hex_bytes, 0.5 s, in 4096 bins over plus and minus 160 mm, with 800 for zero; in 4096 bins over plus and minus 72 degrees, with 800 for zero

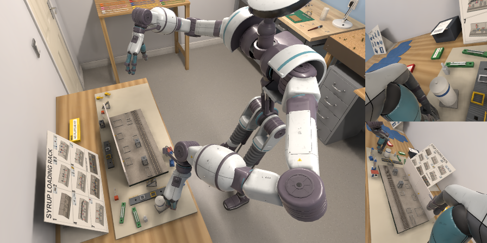R -252 794 1164, -1 100 0, -44 -1 -90, 119, tips 21 -14 152, 30 130 154, 6 130 155. L -48 1020 468, -1 100 -4, 33 4 94, 6, tips 21 -39 154, 24 -77 155, 9 -54 93. Base. Camera 1958, -1 74 68, 100 1 0

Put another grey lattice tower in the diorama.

8008008008008008000008008008008008008008008008007FD7FC78F800800800FFF80D7D77EF80A82A7F18017FF79E800800800
